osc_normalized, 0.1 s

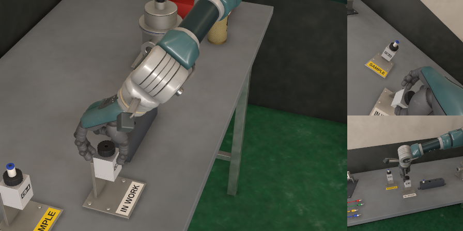R 637 58 136, -1 0 -100, 98 -18 -1, 45, tips 15 17 124, 24 77 125, 6 77 125, -10 40 66, -21 39 59. Base. Camera 414 776 836, 10 -77 -63, -99 -14 1

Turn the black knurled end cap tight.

[-0.016, -0.057, 0.001, 0.000, 0.000, 0.000, 0.05, 0.000, 0.000, 0.000, 0.000, 0.000, 0.000, 0.000, 0.000, 0.000, 0.000, 0.000, 0.000, 0.000, 0.000, 0.000, 0.000, 0.000, 0.000]
